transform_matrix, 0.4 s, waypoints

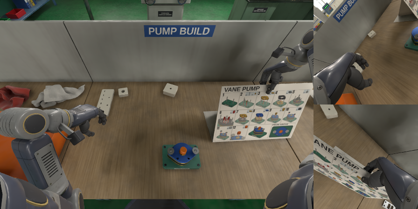R 529 -492 245, -47 -3 -88, 88 5 -47, 4, tips 15 41 124, 24 59 126, 6 62 126, -10 41 66, -21 39 59. L 354 224 234, 0 0 -100, -90 43 0, 39, tips 15 -20 124, 24 -74 126, 6 -73 126, -10 -40 66, -21 -39 60. Base. Head 0 53. Camera 108 -1 705, 60 0 -80, 0 -100 0
right matrix: -0.058 0.880 -0.471 0.529 0.998 0.051 -0.028 -0.492 -0.001 -0.472 -0.881 0.245; gripper: 0.004; thumb: 0.015 0.041 0.124; index: 0.024 0.059 0.126; middle: 0.006 0.062 0.126; ring: -0.010 0.041 0.066; little: -0.021 0.039 0.059
left matrix: -0.426 -0.905 0.003 0.354 -0.905 0.426 -0.002 0.224 0.000 -0.003 -1.000 0.234; gripper: 0.039; thumb: 0.015 -0.020 0.124; index: 0.024 -0.074 0.126; middle: 0.006 -0.073 0.126; ring: -0.010 -0.040 0.066; little: -0.021 -0.039 0.060
base: 0.000 0.000 0.000
head: -0.001 0.926

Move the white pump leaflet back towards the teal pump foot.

right matrix: -0.058 0.880 -0.471 0.528 0.998 0.051 -0.028 -0.492 -0.001 -0.472 -0.881 0.245; gripper: 0.000; thumb: 0.023 0.085 0.093; index: 0.018 0.031 0.111; middle: 0.005 0.038 0.112; ring: -0.010 0.041 0.063; little: -0.021 0.039 0.056
left matrix: -0.426 -0.905 0.002 0.354 -0.905 0.426 -0.002 0.224 0.001 -0.003 -1.000 0.234
